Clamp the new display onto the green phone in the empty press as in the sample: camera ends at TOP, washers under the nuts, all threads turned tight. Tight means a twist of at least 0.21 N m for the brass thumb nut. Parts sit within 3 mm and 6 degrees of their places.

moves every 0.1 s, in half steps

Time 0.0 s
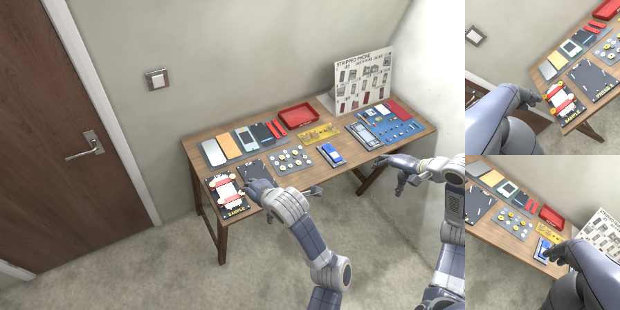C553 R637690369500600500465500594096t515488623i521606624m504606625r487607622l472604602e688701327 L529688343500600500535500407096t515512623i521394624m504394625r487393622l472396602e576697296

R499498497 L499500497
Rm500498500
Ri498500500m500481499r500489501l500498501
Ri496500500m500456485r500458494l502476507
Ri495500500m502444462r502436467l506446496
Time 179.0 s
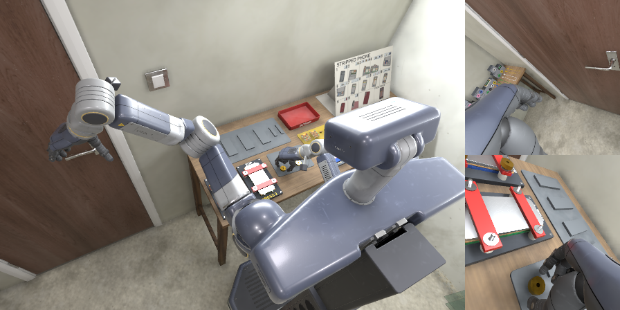C553 R570762428500600500412500548022t515521625i515573626m506544574r490540566l479539560e617738351 L413641352500600500598500482096t515512623i521394624m504394625r487393622l472396602e482645371

R503510499
Rt500506500i500495500
R503500499
Rt500506500i500494500
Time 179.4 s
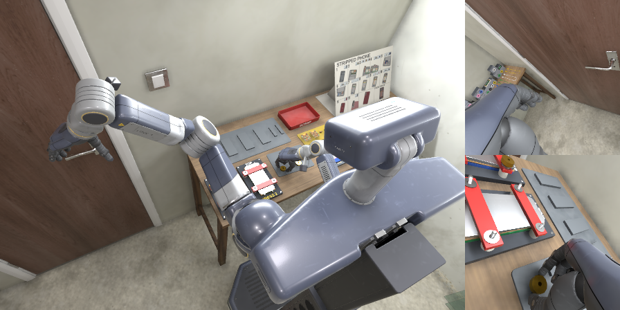C553 R570763428500600500412500548015t515526625i515569626m506544574r490540566l479539560e617738350 L413641352500600500598500482096t515512623i521394624m504394625r487393622l472396602e482645371

Rt500505500i500494500
R502498501t500504499i500496499l500500499
Rt501508498i501492498m500500497r500500497l500500498
Rt501512497i501489497l501500497
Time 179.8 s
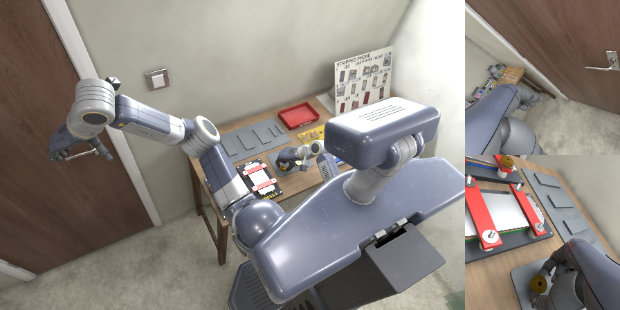C553 R570762428500600500412500548011t515528624i515566625m506544573r490540565l479539559e617738351 L413641352500600500598500482096t515512623i521394624m504394625r487393622l472396602e482645371

Rm500500497r500500497
R502490496i501489497m500500497r500500497l501501497
R501476498t501512497m500500497r500500497
R494458499m500500497r500500497l500500498
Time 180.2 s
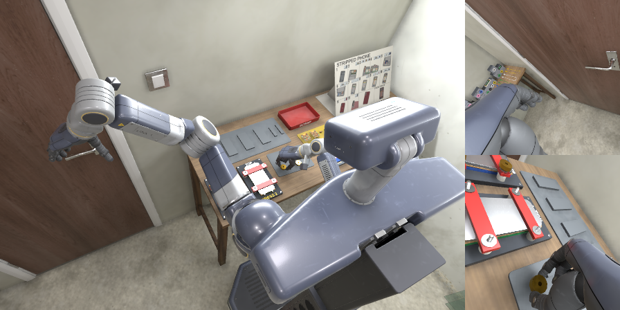C553 R570759428500600500412500548011t515529624i515565625m507544569r490540561l479540555e618738352 L412641352500600500598500482096t515512623i521394624m504394625r487393622l472396602e482645371

R485448500m500500497r500500497l500500498
R461446497e553492575
R437454497m500500497r500501497l500501498
R424474498
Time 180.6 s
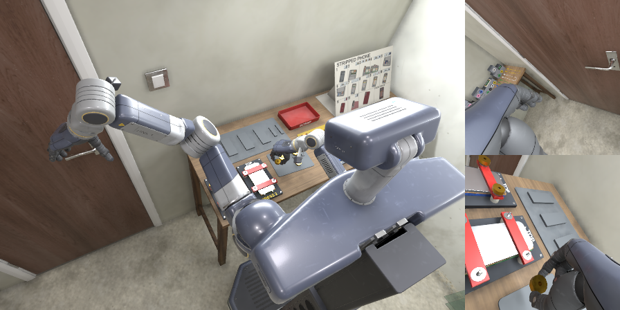C553 R559748428500600500412500547011t515529624i515565625m507544566r490540558l479541553e628737367 L413641352500600500598500482096t515512623i521394624m504394625r487393622l472396602e482645371

R421494499m500500497l500501498
R439506498
R461510497m500501498r499501499
R483506499
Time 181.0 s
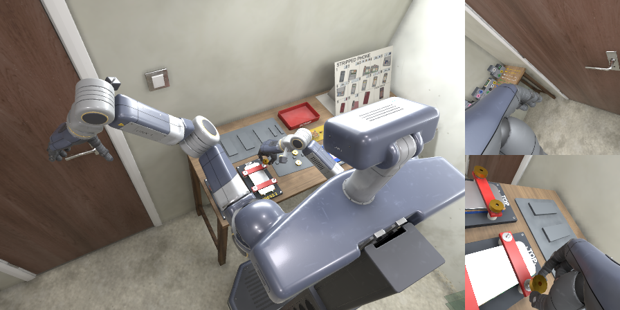C553 R547750428500600500412500548011t515529624i515565625m507544563r490541557l478541552e628734379 L412641352500600500598500482096t515512623i521394624m504394625r487393622l472396602e482645371

hold
Rr500502499l500501499
hold
hold
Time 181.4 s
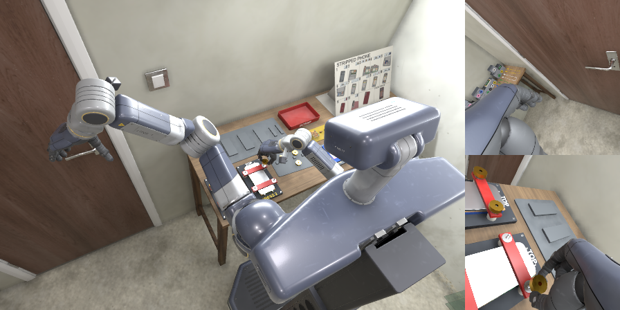C553 R547750428500600500412500548011t515529624i515565625m507545563r490543556l478542551e628734379 L413641352500600500598500482096t515512623i521394624m504394625r487393622l472396602e482645371

R500500496
R500502496
hold
R501502498
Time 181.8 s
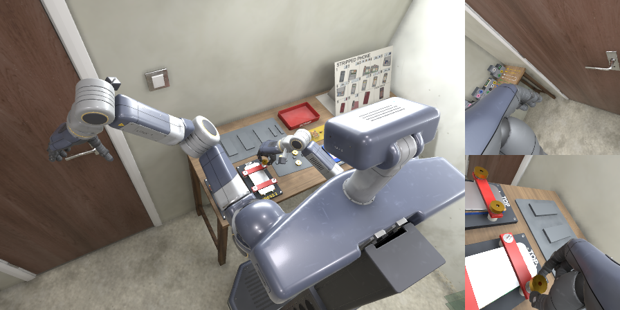C553 R546750427500600500412500548011t515529624i515565625m507545563r490543556l478542551e628734378 L413641352500600500598500482096t515512623i521394624m504394625r487393622l472396602e482645371

R501506498
R501508498
R503510499
R503510499
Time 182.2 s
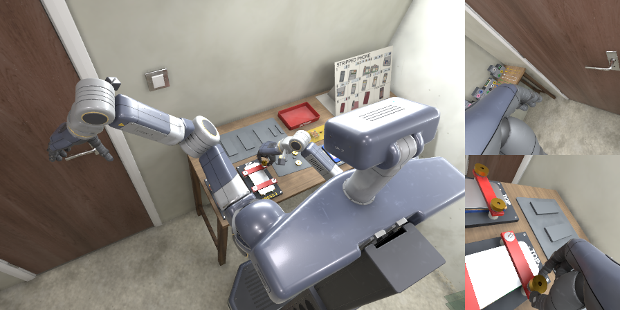C553 R546752428500600500412500548011t515529624i515565625m507545563r490543556l478542551e627735377 L413641352500600500598500482096t515512623i521394624m504394625r487393622l472396602e482645371

R503508499
R502506496
hold
R503500499
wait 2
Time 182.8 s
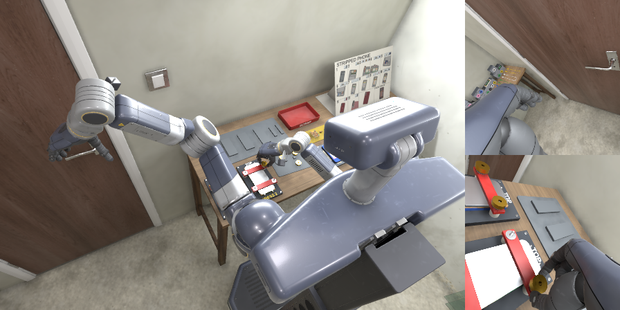C553 R546754427500600500412500548011t515529624i515565625m507545563r490543556l478542551e627735376 L413641352500600500598500482096t515512623i521394624m504394625r487393622l472396602e482645371

R505498498t500505499i501494499
R509498495t500499500i500499500
R515498492t500498500i500501500
R519498491t500496500i500501499
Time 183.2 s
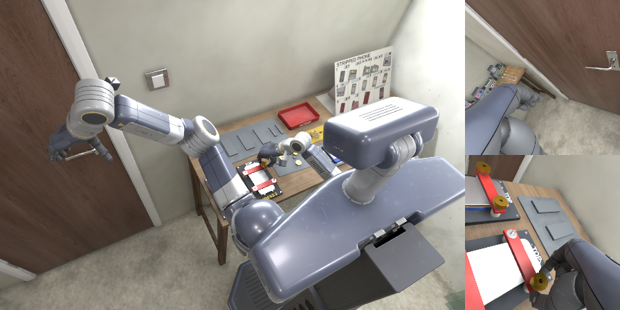C553 R548753427499600500412500548015t515528624i514572626m507545563r490543556l478542551e627735374 L412641352500600500598500482096t515512623i521394624m504394625r487393622l472396602e482645371

R527498499t500495500i500500499
R534500507t500493500i501500499m500499503r500499502l500499501
R538500504t500494500m500499506r500500504l501497503
R536500495i502494499r500499505l501498506
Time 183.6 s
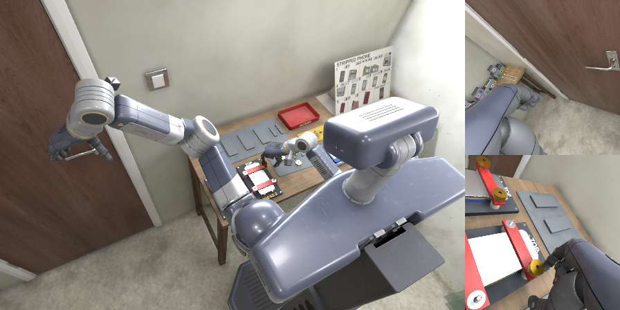C553 R553753428500600500412500548025t515522624i514580626m507544566r490542558l478541552e627736369 L412641352500600500598500482096t515512623i521394624m504394625r487393622l472396602e482645371

R526500481i502491499m500500506r500497505l500499504
R511500472i502491499m499500506r500497504l500500503
R493500468i502492499r500498503l500500502
R480500467r500500502e499500493
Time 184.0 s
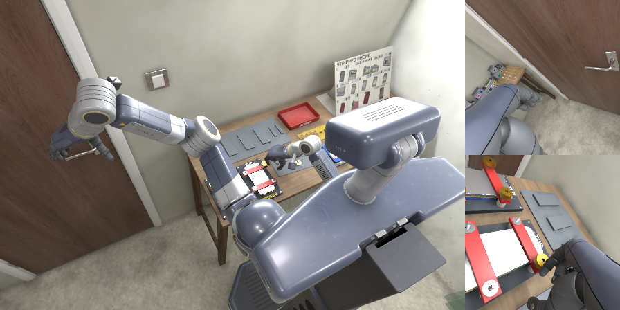C553 R556753423500600500412500548020t515520624i516567624m506543573r490540563l478540557e625738362 L413641352500600500598500482096t515512623i521394624m504394625r487393622l472396602e482645371

R470500475r500500502l500500502
R467502489i500505501m500500501r500500502
R471502504i500508502r500500502
R479502517i499510502l501500501
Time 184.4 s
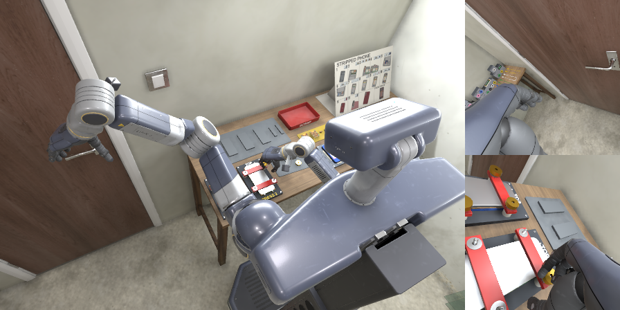C553 R549753421500600500412500547019t515520624i517566624m506543574r490540566l478540558e626737367 L412641351500600500598500482096t515512623i521394624m504394625r487393622l472396602e482645371

R494500526i498512502
R508500530i498511501
R522500528i498507501l500499501
R533500520i498501500
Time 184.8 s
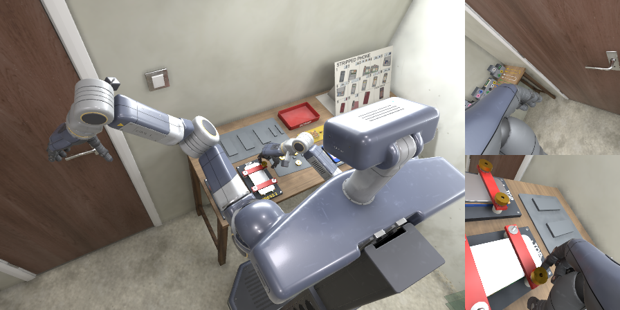C553 R550754427500600500412500547027t515520624i515581626m506543574r490540566l479539559e628736372 L412641352500600500598500482096t515512623i521394624m504394625r487393622l472396602e482645371

R535498505i499498500
R531498495i499494500
R522500481i500493500
R511500472i501491500
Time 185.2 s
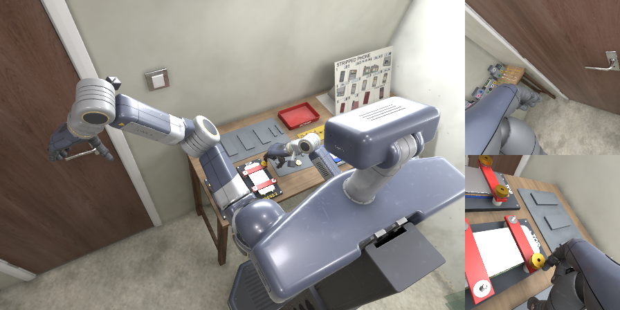C553 R556753426500600500413500548027t515520624i513581626m506543574r490540566l478539560e627737365 L413641352500600500598500482096t515512623i521394624m504394625r487393622l472396602e482645371

R495500469i502490499
R478500466i502491499
R466500469
R461502484i501503501
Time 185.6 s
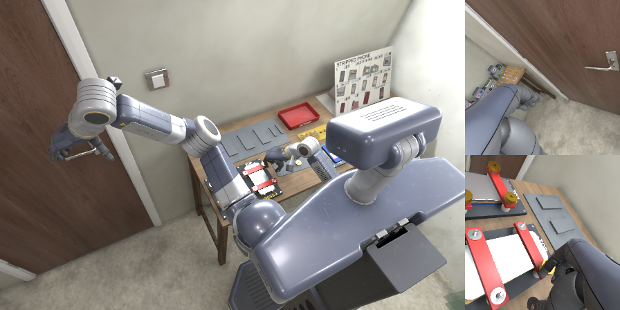C553 R553753421500600500412500548019t515520624i516565624m506543574r490540566l478539560e625738362 L413641351500600500598500482096t515512623i521394624m504394625r487393622l472396602e482645371

R468504503i500506501
R477502516i500510502
R492500527i499511502
R507500532i498511502e514492535
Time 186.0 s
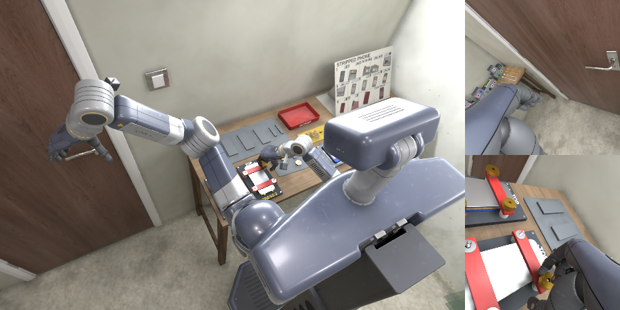C553 R548754424500600500412500547023t515520624i517573626m506543574r490540566l478539560e627736370 L412641351500600500598500482096t515512623i521394624m504394625r487393622l472396602e482645371

R523500531i498508501e512494517
R533500520i498502500e508500497
R536498508
R533498496i499494499
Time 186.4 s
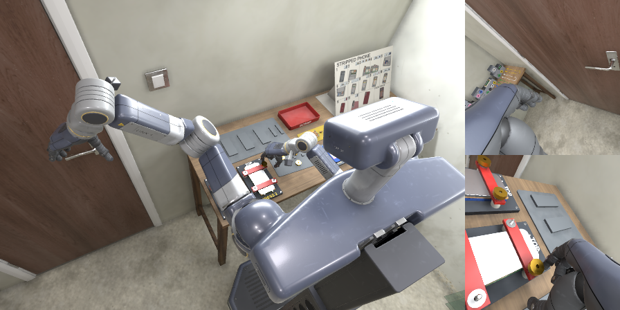C553 R554754428500600500412500548028t515520624i514583626m506543574r490540566l478539560e629736370 L412641352500600500598500482096t515512623i521394624m504394625r487393622l472396602e482645371

R524500482i500492499
R511500472i501490499
R495500469i502490499
R478500466i502491499
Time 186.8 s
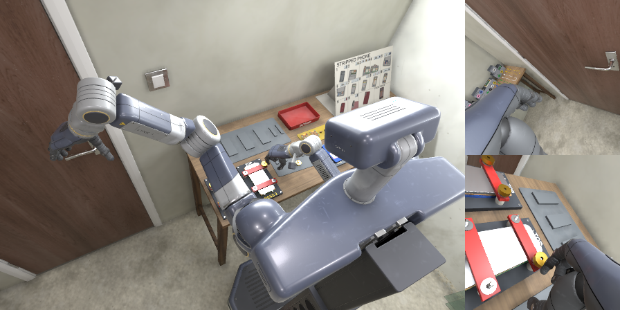C553 R556754424500600500413500549021t515520624i514570624m506543574r490540566l478539560e626738362 L413641352500600500598500482096t515512623i521394624m504394625r487393622l472396602e482645371

R465500471
R461500484i501503501
R468502503i500507502
R477502516i499510502
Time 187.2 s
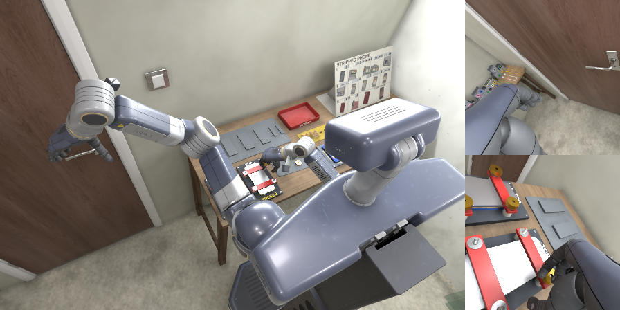C553 R549754421500600500412500547019t515520624i517565624m506543574r490540566l478539560e626737367 L412641351500600500598500482096t515512623i521394624m504394625r487393622l472396602e482645370

R493500525i498511502
R506500529i498510501
R511500525i498508501
hold
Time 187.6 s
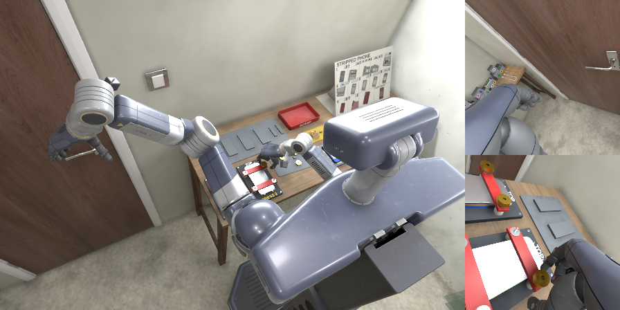C553 R549754426500600500412500547026t515520624i515579626m506543574r490540566l478539560e628736373 L412641352500600500598500482096t515512623i521394624m504394625r487393622l472396602e482645370

Ri499499500
Ri499497500
Ri500496499
Ri500495499
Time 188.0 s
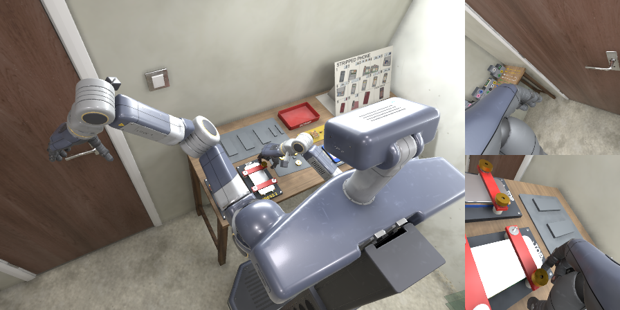C553 R549754426500600500412500548026t515520624i514578626m506543574r490540566l478539560e628736373 L413641352500600500598500482096t515512623i521394624m504394625r487393622l472396602e482645371

R501498498i500494499
Ri501494500
R502498496i501494500
Ri501493500
hold
Ri501492499
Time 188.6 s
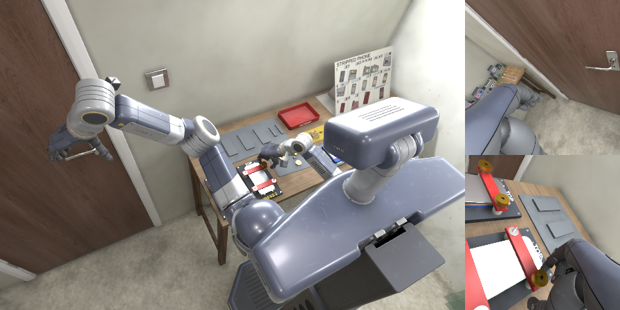C553 R549754426500600500412500548025t515520624i514577626m506543574r490540566l478539560e628736373 L412641352500600500598500482096t515512623i521394624m504394625r487393622l472396602e482645371

R509498500i501492499
R523500507i501491499
R532500506
R538500500i501488498
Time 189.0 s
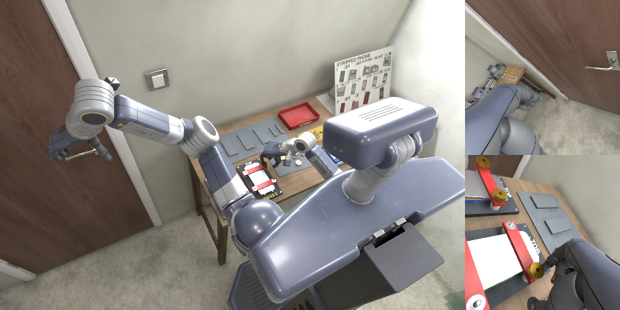C553 R553754428500600500412500548026t515520624i514579626m506543574r490540566l478539560e628736371 L412641352500600500598500482096t515512623i521394624m504394625r487393622l472396602e482645370

R534498494i502487498e502504477
R527496490i503487498e503502484
R527492495
R531490505500498500500i499503501
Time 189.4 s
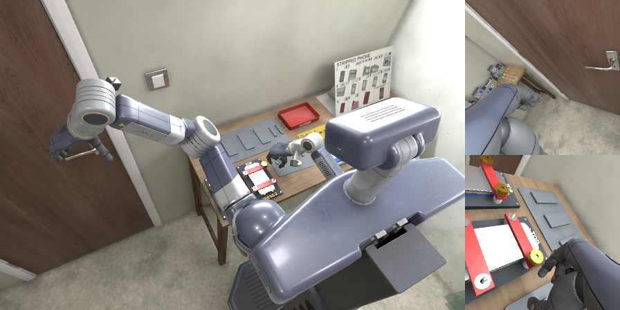C553 R559753427500600500412500548019t515520624i517565624m506543574r490540566l478539560e628737366 L413641351500600500598500482096t515512623i521394624m504394625r487393622l472396602e482645371

R544488514500492500500i499506501
R564492519500482500500t500501500i498507501
R578496521500476500500
R585500522500474500500
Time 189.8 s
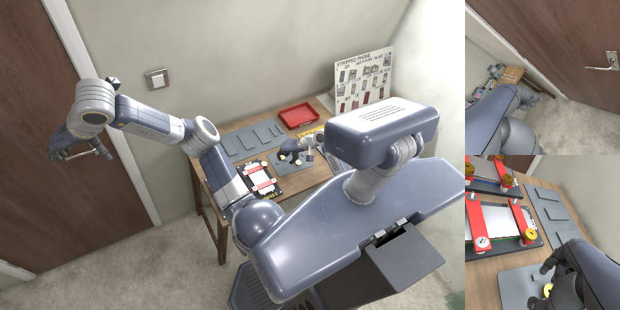C553 R573751431500600500406500535022t515521624i515573625m506543574r490540566l478539560e631736366 L413641352500600500598500482096t515512623i521394624m504394625r487393622l472396602e482645371

R583502521500474500500
R578508521500474500500e541486521
R563514516500478500500
R541520510499486497500
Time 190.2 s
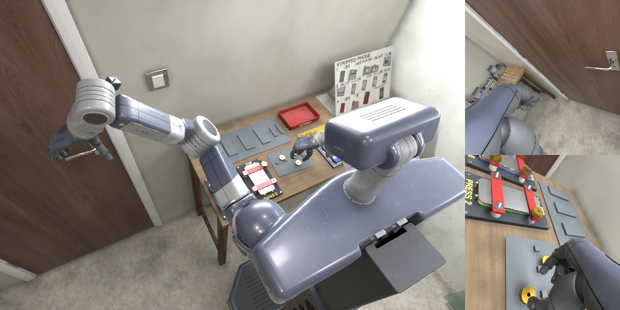C553 R588754436499600500402499518022t515521624i515573625m506543574r490540566l478539560e638734369 L413641352500600500598500482096t515512623i521394624m504394625r487393622l472396602e482645371

R521518503499492497500
R507508499500496500500
R501500498
hold
hold
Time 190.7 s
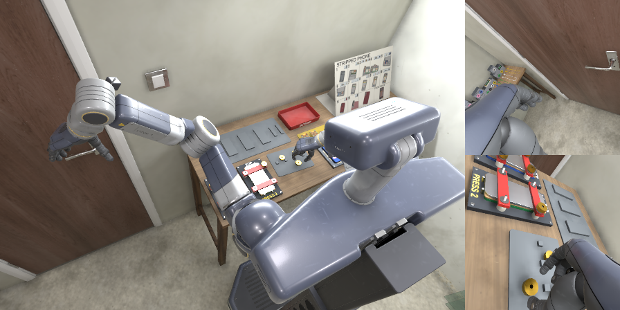C553 R590755436500600500401500515022t515521624i515573625m506543574r490540566l478539560e639734369 L413641352500600500598500482096t515512623i521394624m504394625r487393622l472396602e482645371

R500508500
R498518499
R497522496
R499522497
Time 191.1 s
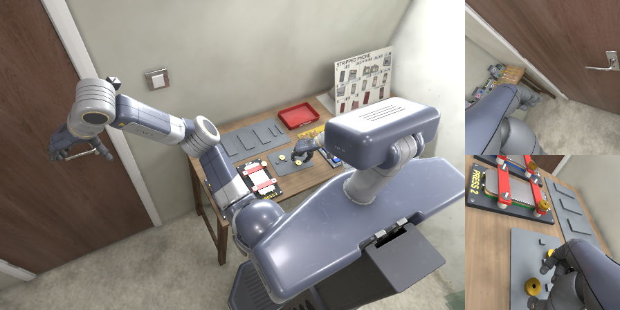C553 R589759436500600500401500515022t515521624i515573625m506543574r490540566l478539560e638734368 L413641352500600500598500482096t515512623i521394624m504394625r487393622l472396602e482645371

R501518498
R503514499
R503510499
Rt500505500i500497500
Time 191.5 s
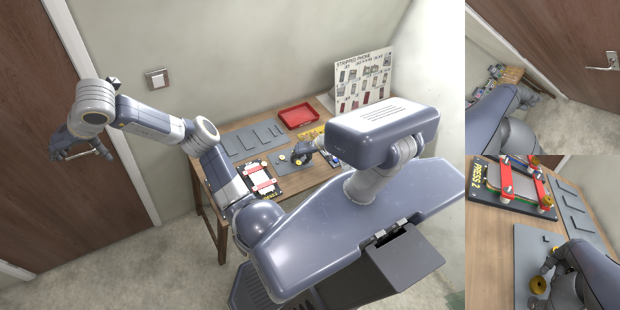C553 R589762436500600500401500515022t515521624i515573625m506543574r490540566l478539560e636735367 L413641352500600500598500482096t515512623i521394624m504394625r487393622l472396602e482645371

R500502500i500491500
R502500501t500505500i500496500
Rt500504500i500495500
R501498498t500504500i500496500
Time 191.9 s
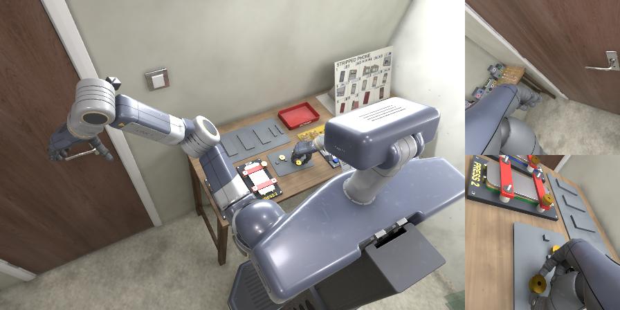C553 R590763437500600500401500515014t515526624i515568625m506543574r490540566l478539560e637735367 L413641352500600500598500482096t515512623i521394624m504394625r487393622l472396602e482645371

Rt500501500i500498500
Rt501503499i501496499m500500499r500500499l500500499
R501498498t501508498i501492498m500500497r500500497l501500498
R501486498t501511497i502490497l501500497
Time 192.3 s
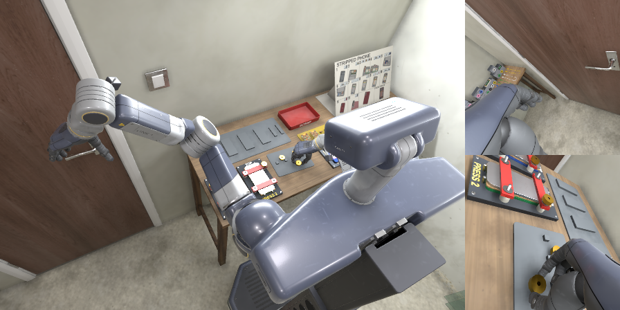C553 R589763437500600500401500515012t515528624i515566625m506543573r490540565l478539559e637735367 L413641352500600500598500482096t515512623i521394624m504394625r487393622l472396602e482645371

R497472496m500500497r500500497l501501497
R484454492t500511497i501490497m500500497r500500497
R466440488500502500500m500500497r500500497l501501497
R439448480500504500500m500500497r500500497
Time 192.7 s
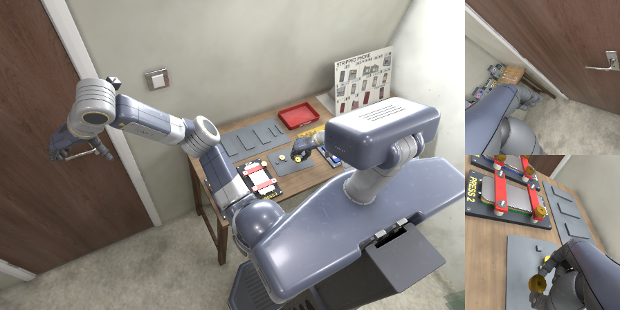C553 R587755436500600500401500515011t515528624i516565625m506544570r490540562l479540556e638734371 L413641352500600500598500482096t515512623i521394624m504394625r487393622l472396602e482645371

R414462471m500500497r500500497l500500498e495494529
R402478468500504500500m500500497r500501497l500500498e489496528
R401492467e481498526
R399498466500504500500m500500497r500501498l500501498e477496531
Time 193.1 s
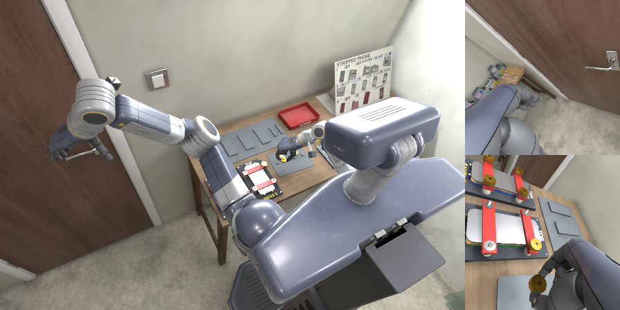C553 R565748429500600500402500518011t515529624i515565625m506544566r491540558l479540553e635733377 L413641352500600500598500482096t515512623i521394624m504394625r487393622l472396602e482645371

R400498469502504501500e476494537
R400500469501504503500e471490544
R401500467499504502500m500501499r499501499l500501499e465488548
R404502469500504500500e458484549
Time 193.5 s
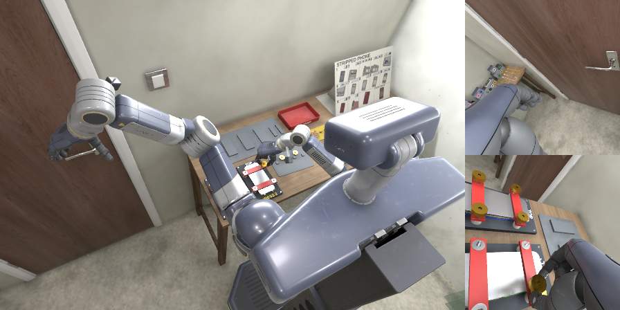C553 R542748422501600499402501521011t515529624i515565625m506544564r490541557l479541552e629731387 L413641352500600500598500482096t515512623i521394624m504394625r487393622l472396602e482645371

R410504471502504501500e455484545
R429506478501504503500r500502499
R452508484
R479506493
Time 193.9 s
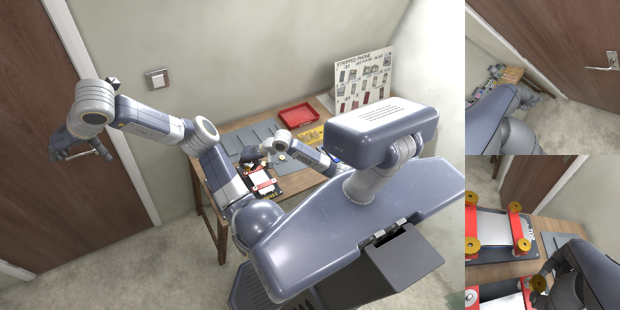C553 R525750417500600500403501523011t515529624i515565625m506544563r490543556l478542551e620728394 L412641352500600500598500482096t515512623i521394624m504394625r487393622l472396602e482645371

R497502496
hold
hold
hold
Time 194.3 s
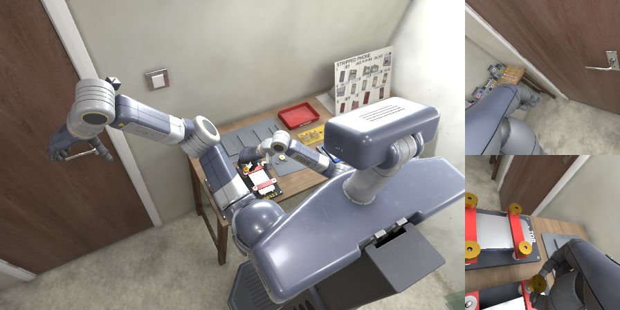C553 R525750417500600500403500523011t515529624i515565625m506544563r490543556l478542551e620728394 L413641352500600500598500482096t515512623i521394624m504394625r487393622l472396602e482645371

hold
hold
R504500502
hold
R503498499
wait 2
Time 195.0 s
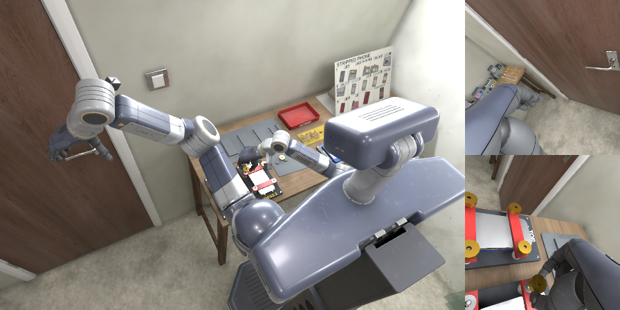C553 R525750417500600500403500523011t515529624i515565625m506544563r490543556l478542551e620728394 L412641352500600500598500482096t515512623i521394624m504394625r487393622l472396602e482645371

R501500498497500501500
R500502500495500502500
R500506500495500502500
R503508499
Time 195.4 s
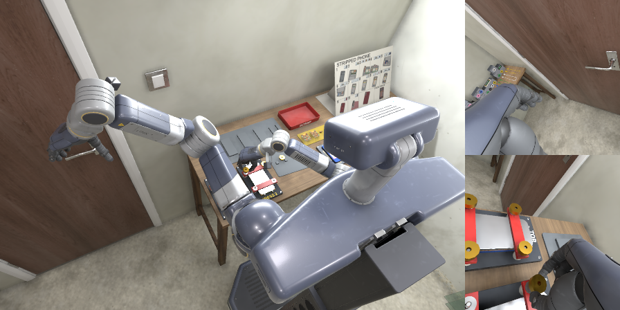C553 R524751417499600497403500523011t515529624i515565625m506544563r490543556l478542551e620728394 L412641352500600500598500482096t515512623i521394624m504394625r487393622l472396602e482645371

R503510499
R503510499
R503508499
R503506499
